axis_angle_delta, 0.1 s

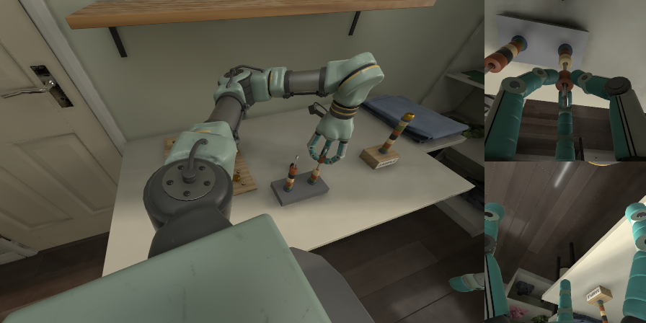R 451 -34 227, 0 0 -100, 0 100 0, 142, tips 0 -82 147, 71 41 147, -71 41 147. L 440 357 154, 0 0 -100, 82 58 0, 17, tips 0 16 147, 15 -9 146, -15 -9 146. Base. Head 67 46. Camera 56 76 551, 26 64 -72, 92 -38 0

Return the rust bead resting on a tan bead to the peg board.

right rotation: 0.59 -0.80 -0.05 0.1
left position: 0.0 -0.1 3.7; rotation: 0.28 0.84 -0.47 0.1; gripper: 0.2; thumb: 0.0 -1.1 -0.5; index: -1.3 0.8 -0.7; middle: 1.3 0.8 -0.7
base: 0.0 0.0 0.0
head: -0.1 0.0
